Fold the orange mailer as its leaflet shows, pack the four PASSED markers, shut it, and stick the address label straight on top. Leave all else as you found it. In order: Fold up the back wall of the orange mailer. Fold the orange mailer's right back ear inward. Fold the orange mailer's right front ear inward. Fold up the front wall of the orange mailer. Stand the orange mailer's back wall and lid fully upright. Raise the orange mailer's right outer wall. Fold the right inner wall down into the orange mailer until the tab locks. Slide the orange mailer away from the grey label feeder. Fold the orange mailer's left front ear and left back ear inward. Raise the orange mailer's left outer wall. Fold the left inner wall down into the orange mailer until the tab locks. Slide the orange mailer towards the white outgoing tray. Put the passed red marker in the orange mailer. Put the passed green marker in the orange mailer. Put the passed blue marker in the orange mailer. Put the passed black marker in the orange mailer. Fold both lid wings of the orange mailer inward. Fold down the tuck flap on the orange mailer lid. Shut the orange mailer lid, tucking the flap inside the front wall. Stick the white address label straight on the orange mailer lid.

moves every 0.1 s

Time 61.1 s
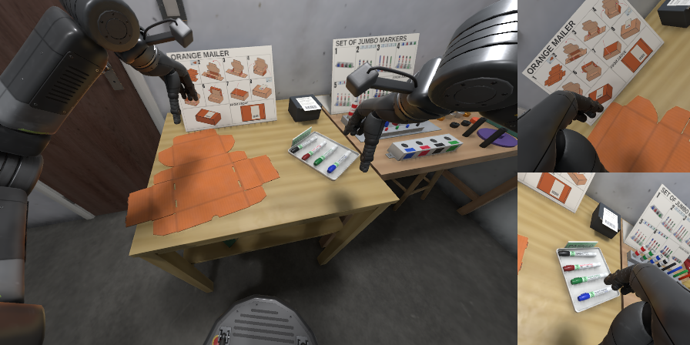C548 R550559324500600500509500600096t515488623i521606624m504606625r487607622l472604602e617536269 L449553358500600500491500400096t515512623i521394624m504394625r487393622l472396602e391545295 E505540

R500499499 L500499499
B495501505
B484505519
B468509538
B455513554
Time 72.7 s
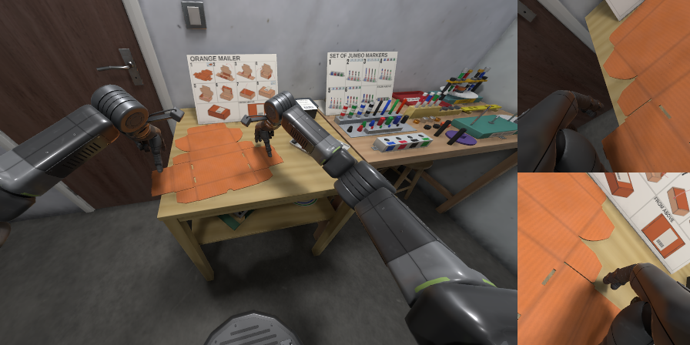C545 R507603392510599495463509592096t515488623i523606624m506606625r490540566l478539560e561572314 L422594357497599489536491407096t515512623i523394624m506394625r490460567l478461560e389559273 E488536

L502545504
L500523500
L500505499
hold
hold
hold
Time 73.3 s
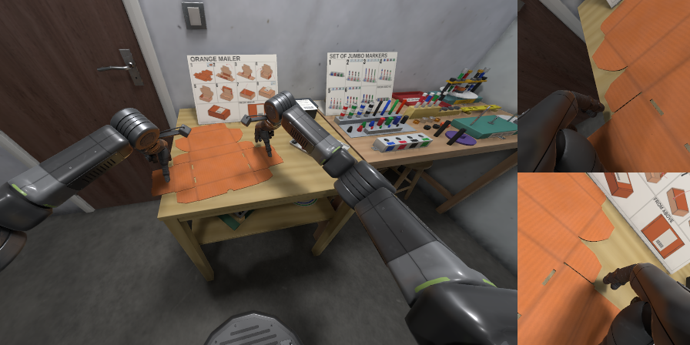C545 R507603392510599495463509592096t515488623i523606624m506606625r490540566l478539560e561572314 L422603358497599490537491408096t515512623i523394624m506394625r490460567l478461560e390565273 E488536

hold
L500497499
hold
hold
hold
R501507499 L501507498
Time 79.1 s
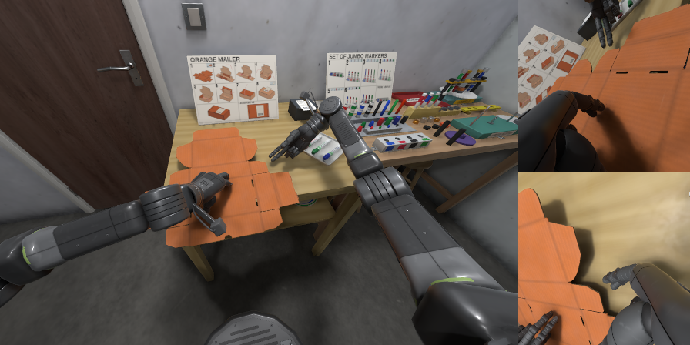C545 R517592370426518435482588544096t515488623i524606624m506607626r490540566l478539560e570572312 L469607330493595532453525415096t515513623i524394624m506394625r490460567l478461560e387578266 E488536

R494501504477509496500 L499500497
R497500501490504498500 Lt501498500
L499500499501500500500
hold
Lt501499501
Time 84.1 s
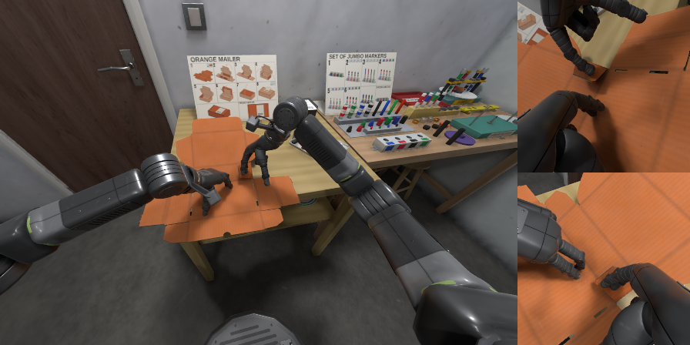C545 R497597346496590457438531572096t515488623i524599626m506605626r490540566l478539560e571582310 L469609332500600502452502412096t515513623i524394624m506392625r490460567l478461560e389573271 E488536

R518475490511492511500i500507499 Lt499498501m498505503
R534471483518488515500m500502499 Lt501499501
R540483487523485517500i500503499m500501500 Lt500499501
R542494493526484518500 Lm499506502
R541498496526484519500
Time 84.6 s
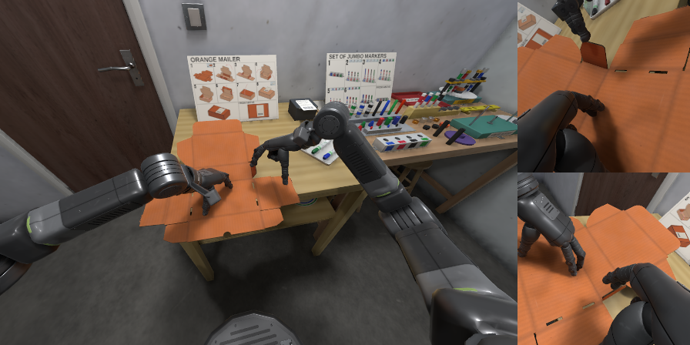C545 R509589343483597481422499563096t515488623i524605624m506607625r490540566l478539560e592587298 L469609332500600502452502412096t515512623i524394624m506392625r490460567l478461560e389573271 E488536

R529498498519489513500 Lt500499500
hold
R501499500 Lt500499500m499507502
hold
Lm499507502
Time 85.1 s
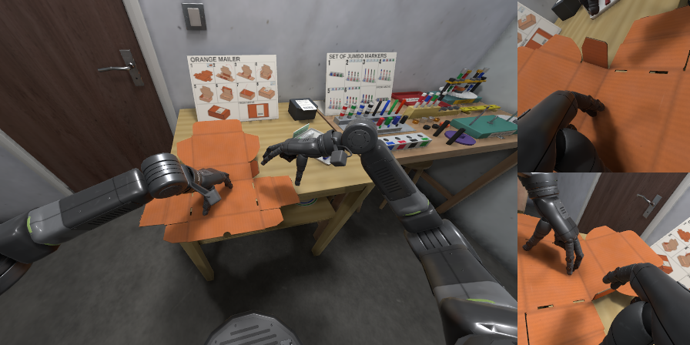C545 R518588342470595499417474550096t515488623i524606624m506607626r490540566l478539560e601590288 L469609332500600502452502412096t515512623i524394624m506393625r490460567l478461560e389573271 E488536

R499500500500500501500
R500500500 Lt500499500
R509504495505498508500e519501478
R521507488512497516500e534508453 Lt500501499m500508503
R530510483516496522500 Lt499503498
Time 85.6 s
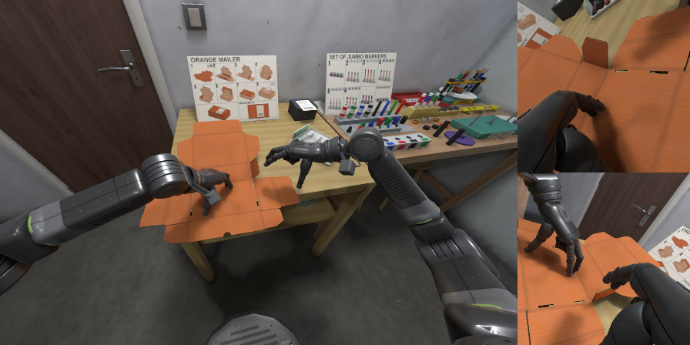C545 R521590341460591504420462546096t515488623i524606624m506607626r490540566l478539560e607592280 L469609332500600502452502412096t515512622i524394624m506393625r490460567l478461560e389573270 E488536

R531510482518496524500 Lt499504498
R529511484518496524500 Lt500500501m499508503
R527515485517496523500
R521520489516496522500 Lt500498502
R500531497512498518500
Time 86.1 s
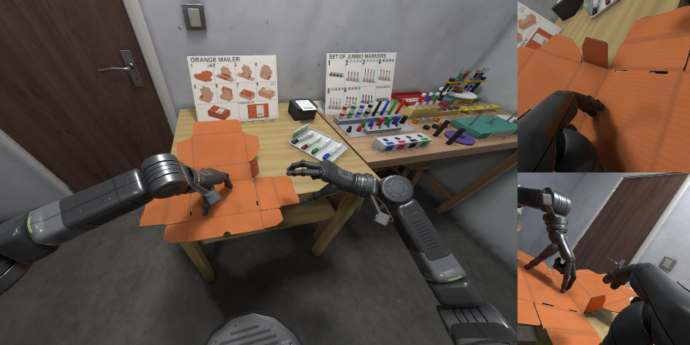C545 R533594334430568523438426526096t515488623i524606624m506607626r490540566l478539560e606610251 L469609332500600502453502412096t515513622i524394624m506392625r490460567l478461560e389573271 E488536

R479536505507499512500 Lm500509502
R471514506 Lt501499500
R477483502500499499500
R479460497499498497500 Lm500510503
R473453493499496496500 Lt500499501m500509503
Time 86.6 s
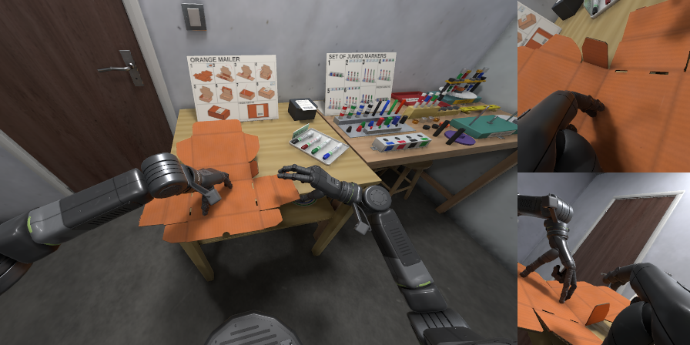C545 R524596334422556527447417518096t514484622i524606624m506607626r490540566l478539560e598616252 L468609332500600502453502412096t515512623i524394624m505394625r490460567l478461560e389573271 E488536

R465452492499493497500t502504502
R459455491499491499500t502505502
R454463490499491501500
R451471489500491503500t502505502
R451483489501492505500 Lm501508503
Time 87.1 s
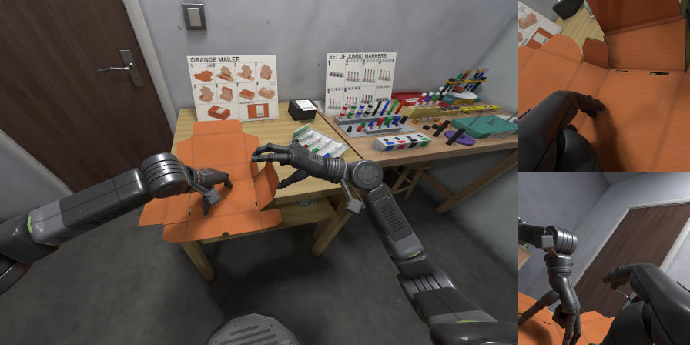C545 R504576329420558515443419511096t514488623i524606624m506607626r490540566l478539560e596610271 L469609332500600502453502412096t515512623i524394624m506394625r490460567l478461560e389573271 E488536

R460493490501494506500t502503501
R496502493501498505500t502502501
R534507495500503503500
R557512495500506501500
R557516492500507500500t501500500 Lt500500499
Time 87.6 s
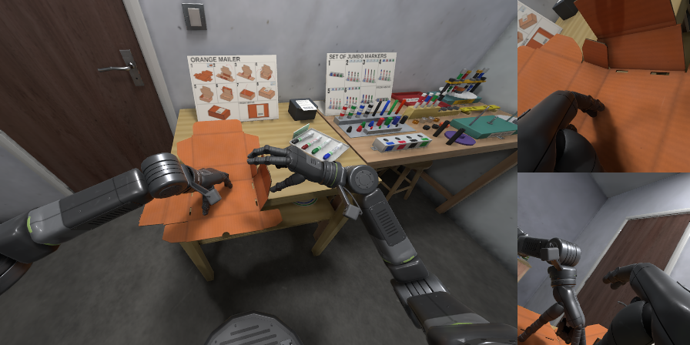C545 R507576325416553515448415509096t516490624i524606624m506607626r490540566l478539560e596613265 L469609332500600502453502412096t515512623i524394624m506394625r490460567l478461560e389573271 E488536

R544526483500510499500t500499500
R529537474499513497500t499498499
R512544474499513497500 Lt500500501
R498545483499510497500t499498499
R483545498499507499500t499499500 Lt500500501
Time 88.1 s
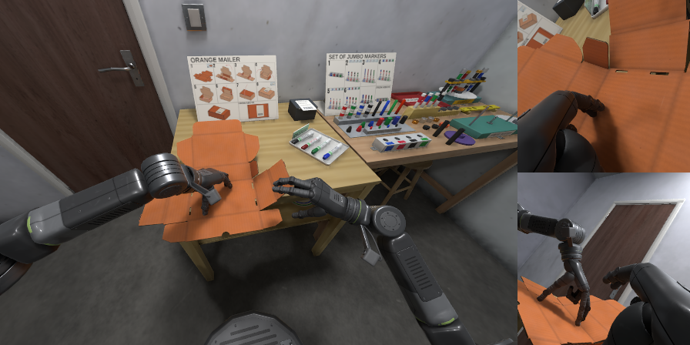C545 R519594317422555530449417520096t516488623i524606624m506607626r490540566l478539560e599617236 L468609332500600502453502412096t515512623i524394624m506393626r490460567l478461560e389573271 E488536

R474540507499504499500 Lm501509502
R476514508500500499500 Lt500501500
R482485504500497499500e504497522
R484467500500494500500e511492533 Lm501509502
R480465498500492500500e507493538
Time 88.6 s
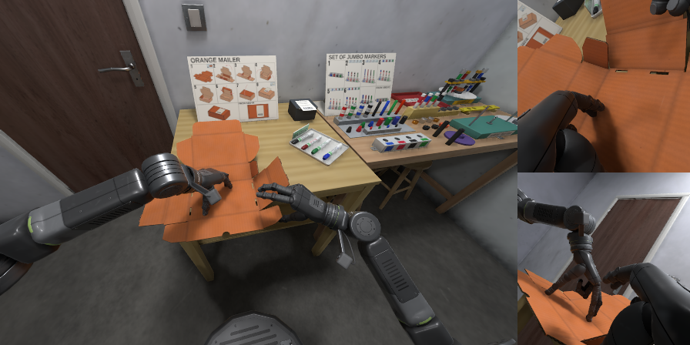C545 R509597318422556529448417520096t515486623i524606624m506607626r490540566l479539559e595620240 L468609333500600502453502412096t516512623i524394624m506393625r490460567l478461560e389573271 E488536

R471472498500494500500e498497535 Lt499500500
R463482496t500502501
R458499495499499498500
R459512494499499497500
R467521495499500496500t501503501 Lm502509503
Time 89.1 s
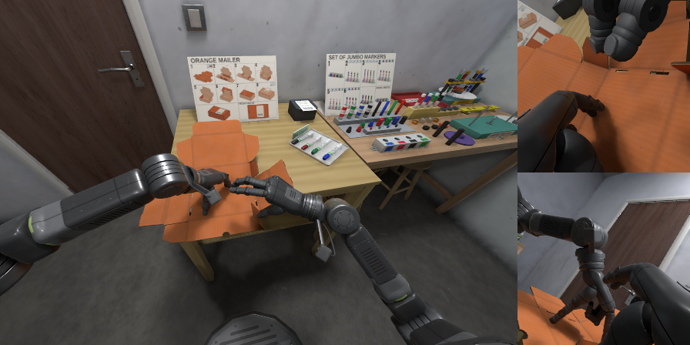C545 R492592316422558524444419517096t515487623i524606624m506607626r490540566l478539560e590620254 L468610333500600502453502412096t515512623i524394624m506393625r490460567l478461560e389573271 E488536

R478522497499500496500
R489516499
R496507500499500499500
hold
Rt501500500 Lm501510503
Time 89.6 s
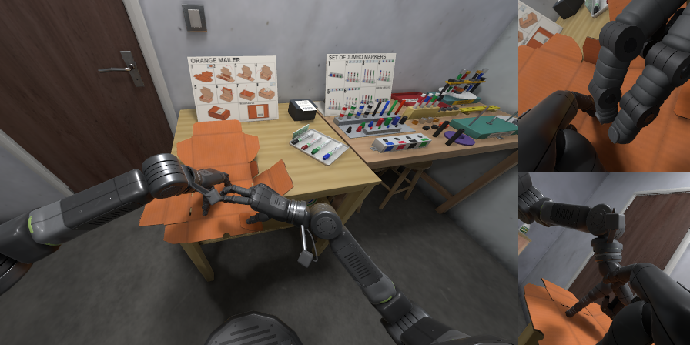C545 R486598315425562523441421518096t514489623i524606624m506607626r490540566l478539560e587622254 L468609333500600502453502412096t515512623i524394624m507393625r490460567l478461560e389573271 E488536

Rt501499500
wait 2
R500496490499501497500t502498499
R501493478498501493500e501501495
R504499471498501493500t502498499e505501486
R504512475498501495500e506501477
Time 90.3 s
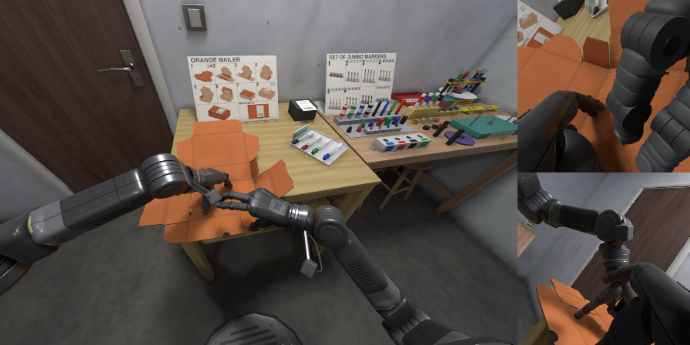C545 R487597308430567523436426520096t516487622i524606624m506607626r490540566l478539560e588622251 L469609332500600502453502412096t515512623i524394624m507393625r490460567l478461560e389573271 E488536

R493534492499504497500e496506473 Lm501510502
R481544510499507499500t499500501e479512477
R483524518499511498500e466516486
R494490519498514495500t499500500e459515496
R502477521494519489500e447514509
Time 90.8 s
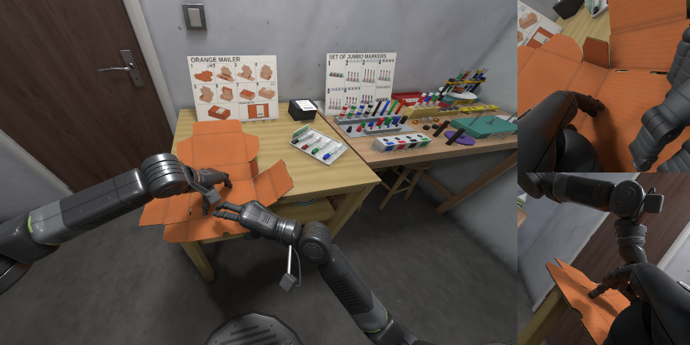C545 R483607310437571530436430531096t516488623i524606624m506607626r490540566l478539560e577628242 L469609332500600502453502412096t515512623i524394624m507393625r490460567l478461560e389573271 E488536

R504481524489524484500e449508529
R505488526485525481500e461498553
R506492525482524480500t495504501e474486572 L498513497494500502500t499500500m501512503
R506497522480522479500t493507502e482475580 Lm502514503
R507501520478521479500t493509503e485467579 Lm502515503
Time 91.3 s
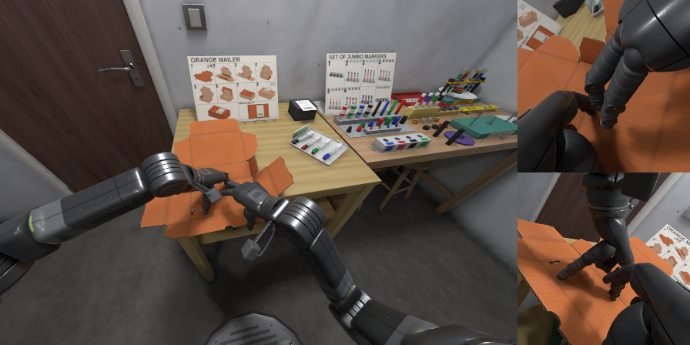C545 R486603320474593526439464571096t519481621i524606624m506607626r490540566l478539560e559626267 L468609333500600502454501411096t515512623i524394624m505390625r490460567l478461560e390573271 E488536

R507503517476519480500t492511503e487461572 L499512495m503516503
R507505515474518481500t495511503e488459563 Lm503517503
R505504514472515483500t501501500e498449561
R504503514472512484500t503498500e511439560
R505506509477508488500t503497500e516450543 Lm500513502
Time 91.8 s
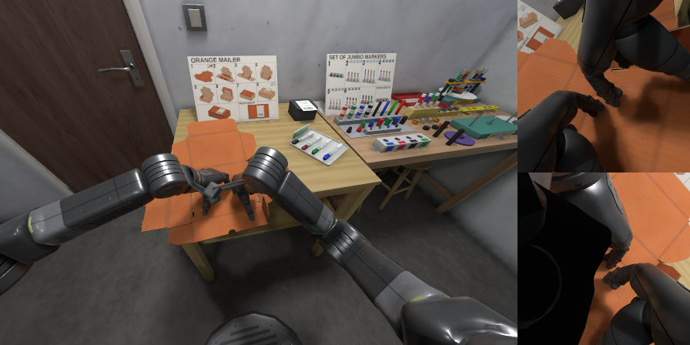C545 R490606326506599485459516590096t513490623i524606624m506607626r490540566l478539560e557603299 L469609332500600502453502412096t515512623i524394624m508395625r490460567l478461560e390573271 E488536

R505511501484504493500e512473520
R504514496491501497500e507494504 Lm499512503
Rt500499500 Lm499512503
Rm497497503
Rm497496503
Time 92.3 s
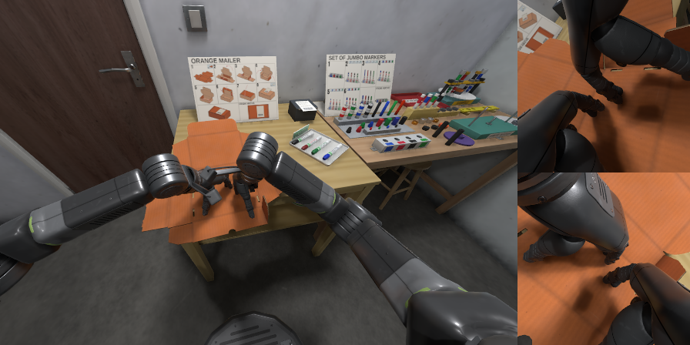C545 R491606327510597476463526589096t515488623i524606624m508609623r490540566l478539560e560595305 L469610333500600502453502412096t514512623i524394624m507394625r490460567l478461560e390573271 E488536

Lt501500500
R503507498495500498500m496495504e502499501
R501495499498500499500e506486508
R500488494504496503500m496494504e518478510
R499487485513488510500e535479505 Lt501500500
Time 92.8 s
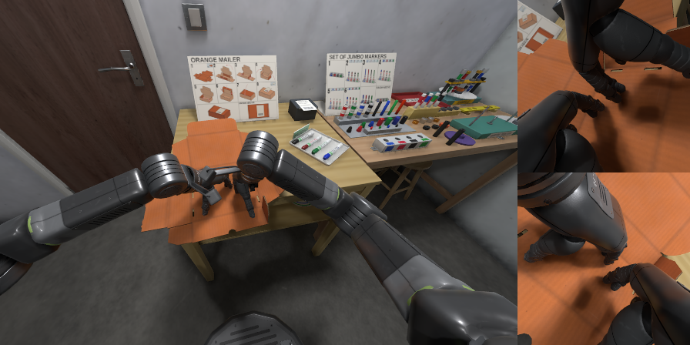C545 R491603326509597479462523589096t515488623i524606624m505605627r490540566l478539560e564590307 L469609332500600502453502412096t515513623i524394624m507395625r490460567l478461560e389573270 E488536

R500491476520481514500m501501499e543493494 Lm499511503
R501495473522478516500e544507483 Lm499510503
R499499474522478517500m502502498e542521472
R497505476521478518500e545525462 Lm500510503
R495510479520478520500e550523455
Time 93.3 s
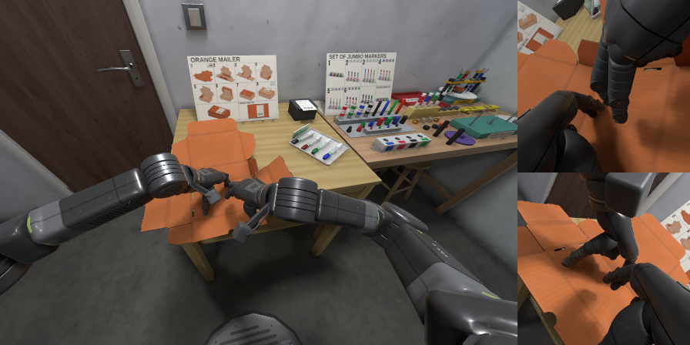C545 R489602316484598514433479571096t515488623i524606624m506606625r490540566l478539560e585593298 L469609332500600502453502412096t515512623i524394624m506395626r490460567l478461560e389573271 E488536

R495514481520478522500m500501500e554516449 Lm500509502
R496516486518483522500e546514448
R497516494516491522500e533518446
R498516501514497522500e518525444
R499516503514499522500
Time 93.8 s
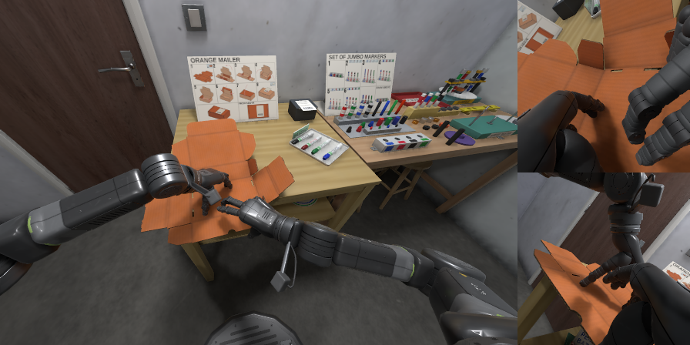C545 R486608311446577534435436542096t515488623i524606624m506607625r490540566l478539560e603603273 L468609332500600502453502412096t515512623i524394624m506395625r490460567l478461560e389573271 E488536

R501510504514502522500 Lm500508502
R505500505516506524500 Lm500508503
R508491506512507519500
R507486507505505508500
R502481511497502496500
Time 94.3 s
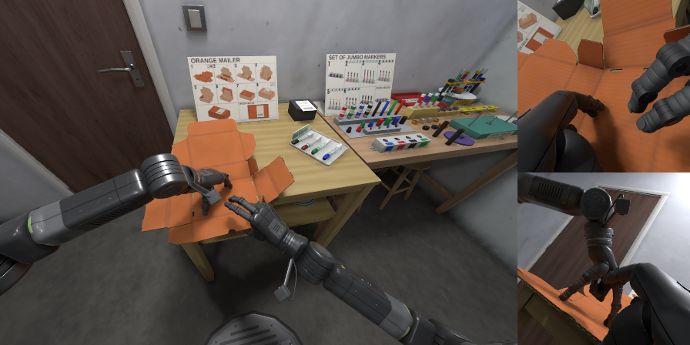C545 R488606314429549551461413529096t515488623i524606624m506607625r490540566l478539560e598618245 L468609333500600502453502412096t516512623i524394624m506393626r490460567l478461560e389573271 E488536

R499482515489501485500e519469566 Lm500509502
R499487517483502478500e513461579
R500493519480505475500e498463578 Lt499500500
R500497519479508475500t497504501e482472569
R501499518479511475500t496505502 Lm502511502
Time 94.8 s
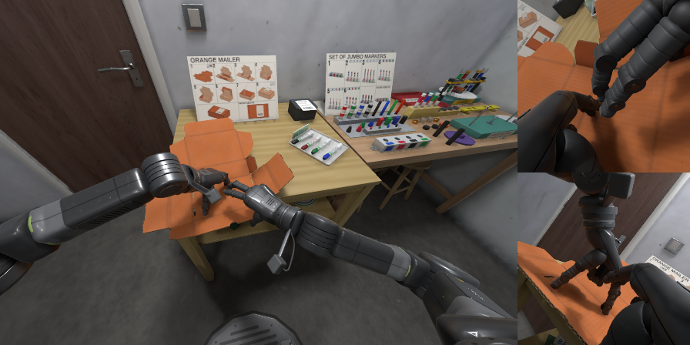C545 R488602321453580538440440553096t518483621i524606624m506607625r490540566l478539560e599603277 L468609333500600502454501411096t516512623i524394624m504390625r490460567l478461560e389573271 E488536

R503500517479513476500t495507502 Lt498500500m503513503
R504502517479515478500t494508502
R504502513483513483500t494509502 Lm504516503
R502500507490507490500
Rt497509503 Lm503516503
